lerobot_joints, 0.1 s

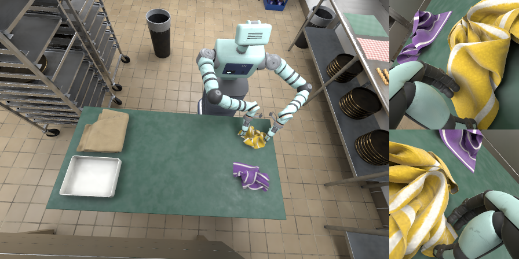R joints 101 17 -93 89 91 -108 157, 504 59 21, 0 0 -100, 92 -39 0, 33, tips 13 16 105, 18 62 105, 3 62 106. L joints 50 67 -43 108 80 -63 34, 539 230 23, 0 0 -100, -84 55 0, 43, tips 13 -12 104, 18 -67 105, 4 -67 105. Torso joints 183. Base. Camera 1022 -376 1147, -43 7 -90, 2 100 7
{"right_j1.pos": 101.2, "right_j2.pos": 16.8, "right_j3.pos": -92.6, "right_j4.pos": 89.3, "right_j5.pos": 90.8, "right_j6.pos": -108.3, "right_j7.pos": 157.1, "right_grip.pos": 42, "right_thumb_x.pos": 12.7, "right_thumb_y.pos": 16.2, "right_thumb_z.pos": 104.7, "right_index_x.pos": 18.2, "right_index_y.pos": 62.1, "right_index_z.pos": 104.8, "right_middle_x.pos": 3.4, "right_middle_y.pos": 62.4, "right_middle_z.pos": 105.5, "left_j1.pos": 50.1, "left_j2.pos": 67.2, "left_j3.pos": -43.4, "left_j4.pos": 108.4, "left_j5.pos": 80.3, "left_j6.pos": -63.1, "left_j7.pos": 34.3, "left_grip.pos": 53, "left_thumb_x.pos": 12.8, "left_thumb_y.pos": -11.6, "left_thumb_z.pos": 104.4, "left_index_x.pos": 17.6, "left_index_y.pos": -67.2, "left_index_z.pos": 105.2, "left_middle_x.pos": 3.6, "left_middle_y.pos": -67.2, "left_middle_z.pos": 105.3, "t1.pos": 183.2, "forward.pos": 0.0, "left.pos": 0.0, "turn_left.pos": 0.0}

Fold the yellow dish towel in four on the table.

{"right_j1.pos": 101.0, "right_j2.pos": 16.7, "right_j3.pos": -92.7, "right_j4.pos": 89.4, "right_j5.pos": 90.6, "right_j6.pos": -108.3, "right_j7.pos": 157.2, "right_grip.pos": 42, "right_thumb_x.pos": 12.9, "right_thumb_y.pos": 15.5, "right_thumb_z.pos": 103.9, "right_index_x.pos": 18.2, "right_index_y.pos": 62.2, "right_index_z.pos": 104.8, "right_middle_x.pos": 3.3, "right_middle_y.pos": 61.5, "right_middle_z.pos": 105.1, "left_j1.pos": 49.9, "left_j2.pos": 67.1, "left_j3.pos": -43.5, "left_j4.pos": 108.2, "left_j5.pos": 80.1, "left_j6.pos": -62.8, "left_j7.pos": 34.1, "left_grip.pos": 54, "left_thumb_x.pos": 12.9, "left_thumb_y.pos": -11.2, "left_thumb_z.pos": 104.5, "left_index_x.pos": 17.5, "left_index_y.pos": -67.4, "left_index_z.pos": 105.2, "left_middle_x.pos": 3.5, "left_middle_y.pos": -67.0, "left_middle_z.pos": 105.3, "t1.pos": 183.2, "forward.pos": 0.0, "left.pos": -0.1, "turn_left.pos": 0.0}
